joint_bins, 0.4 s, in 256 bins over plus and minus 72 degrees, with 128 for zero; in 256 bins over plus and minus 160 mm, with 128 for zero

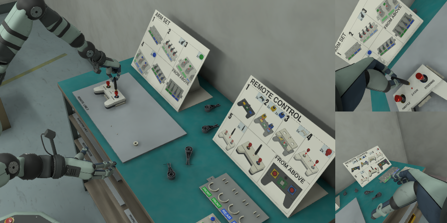R joints 144 58 45 134 28 28 34, 511 -128 263, 41 82 -40, 86 -50 -13, 81, tips 13 -10 103, 18 89 104, 3 90 105, -11 90 102. L joints 146 18 -32 112 -5 8 -1, 473 474 100, 1 2 -100, -85 -53 -2, 0, tips 13 -31 104, 14 -48 105, 5 -38 53, -8 -36 47. Torso joints 687. Base. Camera 715 -875 1099, -1 75 -66, 100 1 0

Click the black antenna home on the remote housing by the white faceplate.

128 128 128 128 128 128 128 255 128 128 128 128 128 128 128 128 128 128 128 128 127 128 128 128 128 129 128 1 128 128 128 128 128 128 128 128 128 128 128 128 128 128 128 128
